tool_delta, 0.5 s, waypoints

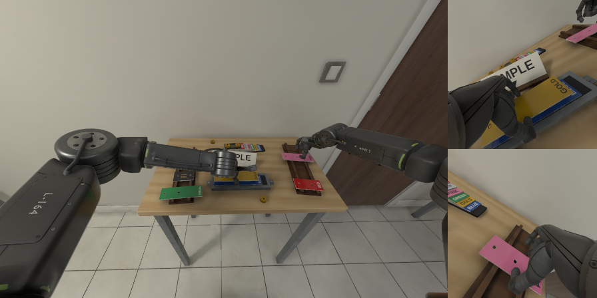R 347 462 527, -16 99 2, 11 0 99, 33, tips 13 8 92, 12 71 92, 5 36 62, -8 33 56, -18 32 50. L 51 465 390, 24 97 0, 3 0 -100, 29, tips 13 -11 91, 13 -68 92, 5 -38 54, -8 -34 49, -17 -33 45. Base. Camera 508, 0 64 77, 100 0 0

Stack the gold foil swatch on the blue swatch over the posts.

R500500500500500500501t500500500i500500500m500500500r500500500l500500500 L498500511500500500485t500495499i501506499m500500500r500500500l501500500 B500500500
